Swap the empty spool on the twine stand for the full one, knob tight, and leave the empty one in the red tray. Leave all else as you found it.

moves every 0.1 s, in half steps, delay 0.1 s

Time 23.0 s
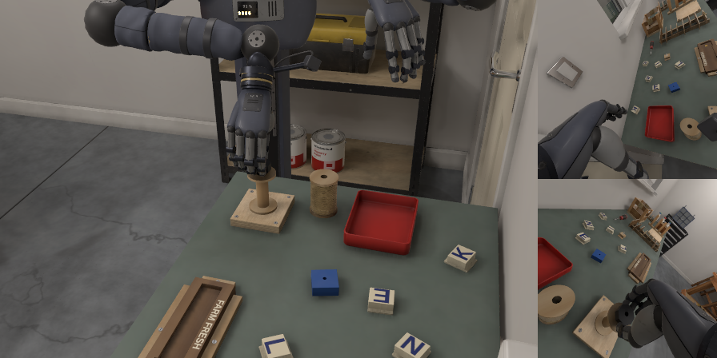C533 R491644482500600501489501401029t515526624i521571625m504570624r488567622l472569609e417588528 L547602496500600500468500595096t515512623i521394624m504394625r487393622l472396602e605585555

R498500499498422499500t503527491i499482495
R500500497498422499500
R498500499500424500500
R501498498501434498500
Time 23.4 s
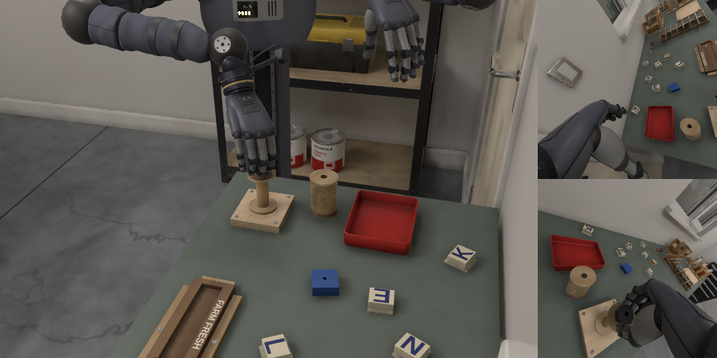C533 R490644482499600500545500411028t516526624i521570625m504570624r488565622l472567609e405588532 L547602496500600500468500595096t515512623i521394624m504394625r487393622l472396602e605585555

R501498498500450497500t501521494i499487497m501495499
R501498498500472497500t500507498i500496499m500498499
Rt500499500i500501500m500501500r500501500l500501500
R501500498500498500500t500498500i500502500m500502500r500503500l500503500
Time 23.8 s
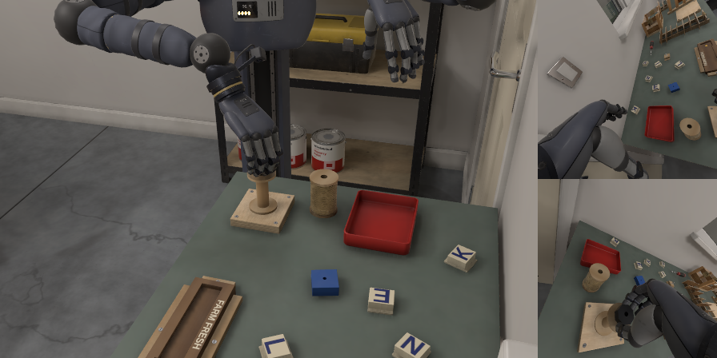C533 R490644481500600500570500428030t516525624i522571625m504570625r488565622l472567609e401588533 L547602496500600500468500595096t515512623i521394624m504394625r487393622l472396602e605585555

Rt500498500i500503500m500504500r500504500l500504500
Rt500497500i500504500m500505500r500505500l500505500
Rt499493500i500504500m500505500r500510500l500510500
hold
